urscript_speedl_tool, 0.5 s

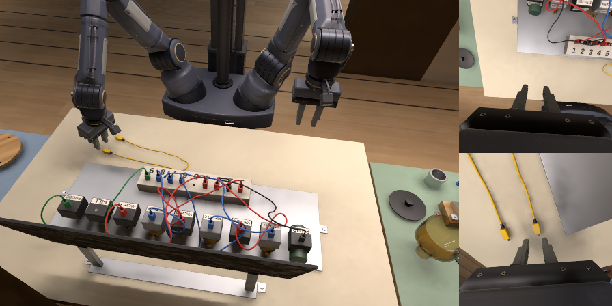R -422 759 699, -18 98 10, -48 0 -88, 26. L 228 548 602, -1 100 1, -99 -1 14, 31. Base. Camera 797, 2 75 66, 100 -3 0

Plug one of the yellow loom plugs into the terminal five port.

speedl(in_tool([0.015, -0.083, -0.087, -0.05, -0.95, -0.10]), a=5) # right
rq_move(188) # right
speedl(in_tool([0.000, -0.001, 0.000, 0.00, 0.00, 0.00]), a=5) # left
rq_move(184) # left
set_base([0.000, 0.000, 0.000])
